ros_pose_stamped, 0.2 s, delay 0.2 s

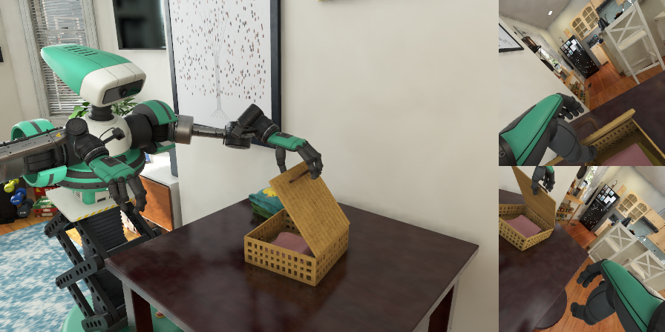R 470 -152 967, 17 3 -98, 97 17 17, 36, tips 15 21 124, 23 72 126, 7 73 125, -10 40 66, -21 39 59. L 714 213 990, 37 4 -93, -92 -10 -37, 66, tips 15 -6 124, 21 -87 125, 4 -87 125, -12 -88 122, -27 -89 109. Camera 1264 -603 1352, -63 71 -32, 75 66 -3
right_pose: {position: {x: 0.4703, y: -0.1522, z: 0.9672}, orientation: {x: 0.640, y: 0.764, z: 0.065, w: 0.058}}
right_gripper: {position: 0.0363}
right_thumb: {thumb_x: 0.0150, thumb_y: 0.0212, thumb_z: 0.1241}
right_index: {index_x: 0.0233, index_y: 0.0724, index_z: 0.1256}
right_middle: {middle_x: 0.0066, middle_y: 0.0727, middle_z: 0.1253}
right_ring: {ring_x: -0.0096, ring_y: 0.0405, ring_z: 0.0660}
right_little: {little_x: -0.0215, little_y: 0.0389, little_z: 0.0593}
left_pose: {position: {x: 0.7142, y: 0.2130, z: 0.9905}, orientation: {x: -0.732, y: 0.655, z: -0.126, w: 0.142}}
left_gripper: {position: 0.0664}
left_thumb: {thumb_x: 0.0152, thumb_y: -0.0059, thumb_z: 0.1242}
left_index: {index_x: 0.0206, index_y: -0.0871, index_z: 0.1252}
left_middle: {middle_x: 0.0039, middle_y: -0.0874, middle_z: 0.1253}
left_ring: {ring_x: -0.0122, ring_y: -0.0875, ring_z: 0.1218}
left_little: {little_x: -0.0272, little_y: -0.0893, little_z: 0.1087}

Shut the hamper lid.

right_pose: {position: {x: 0.4704, y: -0.1522, z: 0.9671}, orientation: {x: 0.640, y: 0.764, z: 0.065, w: 0.058}}
right_gripper: {position: 0.0364}
right_thumb: {thumb_x: 0.0149, thumb_y: 0.0214, thumb_z: 0.1241}
right_index: {index_x: 0.0233, index_y: 0.0730, index_z: 0.1251}
right_middle: {middle_x: 0.0066, middle_y: 0.0728, middle_z: 0.1254}
right_little: {little_x: -0.0213, little_y: 0.0394, little_z: 0.0587}
left_pose: {position: {x: 0.6888, y: 0.2101, z: 0.9801}, orientation: {x: -0.732, y: 0.655, z: -0.125, w: 0.141}}
left_gripper: {position: 0.0600}
left_thumb: {thumb_x: 0.0153, thumb_y: -0.0088, thumb_z: 0.1242}
left_index: {index_x: 0.0205, index_y: -0.0839, index_z: 0.1252}
left_middle: {middle_x: 0.0039, middle_y: -0.0849, middle_z: 0.1253}
left_ring: {ring_x: -0.0121, ring_y: -0.0851, ring_z: 0.1218}
left_little: {little_x: -0.0272, little_y: -0.0875, little_z: 0.1088}
